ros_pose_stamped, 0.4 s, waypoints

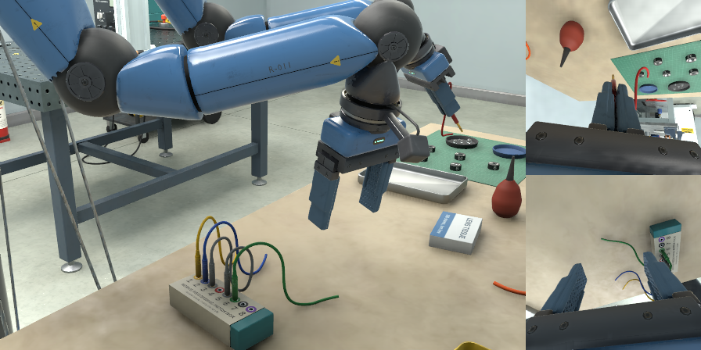R 560 -72 170, -16 13 -98, -63 -77 0, 78. L 698 402 191, 52 32 -79, -53 85 0, 7. Base. Camera 627 -784 482, -22 91 -36, 97 24 0
right_pose: {position: {x: 0.5596, y: -0.0719, z: 0.1700}, orientation: {x: -0.936, y: 0.335, z: 0.098, w: 0.034}}
right_gripper: {position: 0.0779}
left_pose: {position: {x: 0.6980, y: 0.4019, z: 0.1914}, orientation: {x: -0.262, y: 0.910, z: 0.087, w: 0.310}}
left_gripper: {position: 0.0070}
base: {forward: 0.0000, left: 0.0000, turn_left: 0.000}

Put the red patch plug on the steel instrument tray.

right_pose: {position: {x: 0.5583, y: -0.0725, z: 0.1708}, orientation: {x: -0.937, y: 0.331, z: 0.100, w: 0.037}}
left_pose: {position: {x: 0.6967, y: 0.4000, z: 0.1931}, orientation: {x: -0.257, y: 0.911, z: 0.087, w: 0.310}}
left_gripper: {position: 0.0000}
base: {forward: 0.0099, left: 0.0121, turn_left: -0.010}
